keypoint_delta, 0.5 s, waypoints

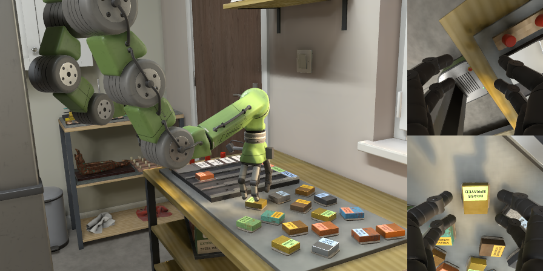R 131 439 1145, 0 100 0, 50 0 87, 58, tips 18 -37 147, 18 37 147, -18 37 147, -18 -37 147. L -194 385 1513, 0 100 0, 99 0 -14, 58, tips 18 38 147, 18 -37 147, -18 -37 147, -18 36 147. Base. Camera 498, -1 23 97, 100 4 0

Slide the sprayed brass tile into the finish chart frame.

R500526502509500515491500485t500510500i500491500m500491500r500509500 L500501500505499499496499500t500499500i500500500m500500500r500500500 B500500500
